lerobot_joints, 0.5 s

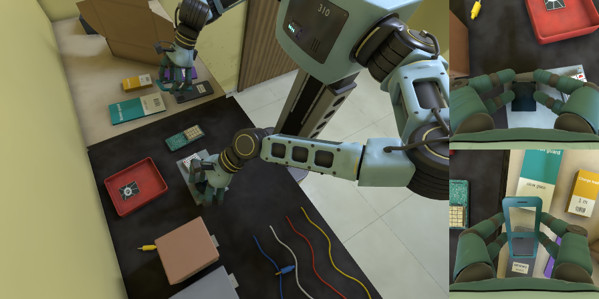R joints 42 37 -43 122 39 -100 137, 495 -141 77, 47 6 -88, 13 -99 0, 46, tips 19 -33 130, 19 29 131, -19 29 131, -19 -33 131. L joints 103 52 -124 111 -134 44 -17, 574 203 22, 63 -10 -77, -16 -99 0, 21, tips 19 19 109, 19 -19 109, -19 -22 110, -19 22 110. Torso joints 706. Base. Camera 622 404 597, -27 -42 -87, -88 48 4
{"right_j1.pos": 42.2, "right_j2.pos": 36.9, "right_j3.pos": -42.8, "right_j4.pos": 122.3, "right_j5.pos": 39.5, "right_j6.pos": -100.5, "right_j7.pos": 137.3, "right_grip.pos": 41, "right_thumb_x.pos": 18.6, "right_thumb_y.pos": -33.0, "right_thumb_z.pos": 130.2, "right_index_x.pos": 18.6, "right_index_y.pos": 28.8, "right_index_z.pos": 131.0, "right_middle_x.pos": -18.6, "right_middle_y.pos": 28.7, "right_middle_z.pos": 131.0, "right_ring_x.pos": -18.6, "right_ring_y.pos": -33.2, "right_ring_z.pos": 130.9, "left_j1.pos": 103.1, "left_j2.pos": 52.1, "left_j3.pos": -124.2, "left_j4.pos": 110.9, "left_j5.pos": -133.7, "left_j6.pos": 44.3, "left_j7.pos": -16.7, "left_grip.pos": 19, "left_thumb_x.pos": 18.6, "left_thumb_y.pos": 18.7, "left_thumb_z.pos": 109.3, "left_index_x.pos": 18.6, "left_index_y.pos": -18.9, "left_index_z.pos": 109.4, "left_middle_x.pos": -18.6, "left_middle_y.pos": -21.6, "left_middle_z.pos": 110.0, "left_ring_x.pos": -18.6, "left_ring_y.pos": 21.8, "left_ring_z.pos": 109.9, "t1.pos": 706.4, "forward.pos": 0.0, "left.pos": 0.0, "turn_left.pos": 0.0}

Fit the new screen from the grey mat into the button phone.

{"right_j1.pos": 42.2, "right_j2.pos": 36.9, "right_j3.pos": -42.8, "right_j4.pos": 122.3, "right_j5.pos": 39.5, "right_j6.pos": -100.5, "right_j7.pos": 137.3, "right_grip.pos": 27, "right_thumb_x.pos": 18.6, "right_thumb_y.pos": -3.0, "right_thumb_z.pos": 121.3, "right_index_x.pos": 18.6, "right_index_y.pos": -17.2, "right_index_z.pos": 105.0, "right_middle_x.pos": -18.6, "right_middle_y.pos": -16.3, "right_middle_z.pos": 105.0, "right_ring_x.pos": -18.6, "right_ring_y.pos": 12.8, "right_ring_z.pos": 110.9, "left_j1.pos": 104.3, "left_j2.pos": 52.6, "left_j3.pos": -123.9, "left_j4.pos": 111.5, "left_j5.pos": -132.3, "left_j6.pos": 45.0, "left_j7.pos": -17.6, "left_grip.pos": 16, "left_thumb_x.pos": 18.6, "left_thumb_y.pos": 17.7, "left_thumb_z.pos": 107.3, "left_index_x.pos": 18.6, "left_index_y.pos": -15.9, "left_index_z.pos": 106.4, "left_middle_x.pos": -18.6, "left_middle_y.pos": -16.6, "left_middle_z.pos": 107.0, "left_ring_x.pos": -18.6, "left_ring_y.pos": 16.8, "left_ring_z.pos": 106.9, "t1.pos": 706.4, "forward.pos": -0.1, "left.pos": 0.2, "turn_left.pos": 0.0}
